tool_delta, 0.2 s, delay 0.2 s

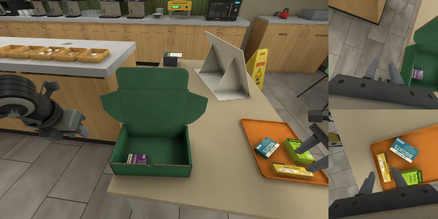R 416 376 223, -19 98 3, 17 0 99, 48. L -267 337 287, 2 93 38, 100 0 -3, 32. Base. Head 0 40. Camera 1241, 0 64 77, 100 0 0

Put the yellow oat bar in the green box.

R490501499501500494500 B500500500
